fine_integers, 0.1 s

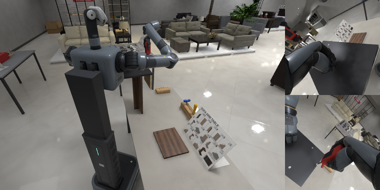R 591 -165 1411, 0 -4 -100, 73 68 -3, 35, tips 17 23 123, 26 75 124, 6 75 125, -14 68 121. L 464 20 1224, 0 -12 -99, -1 99 -12, 10, tips 17 -34 123, 25 -60 125, 6 -60 125, -14 -60 121. Base. Camera -708 -572 1799, 78 28 -56, 33 -94 -1
59084,-16462,141067,12454,28643,-611,3512,1737,2314,12312,2607,7469,12446,560,7482,12488,-1444,6790,12134,46426,2019,122450,225,-31315,1874,1010,1687,-3350,12308,2467,-5993,12453,560,-6027,12465,-1377,-6048,12126,0,0,0

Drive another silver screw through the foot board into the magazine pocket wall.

58973,-16496,140549,12451,28637,-616,2021,2376,6829,10195,2408,4575,11523,560,5429,11746,-1461,6772,12130,46510,1738,121935,227,-31333,1890,1037,1693,-3335,12312,2427,-6013,12457,560,-6042,12472,-1430,-6133,12127,15,0,1
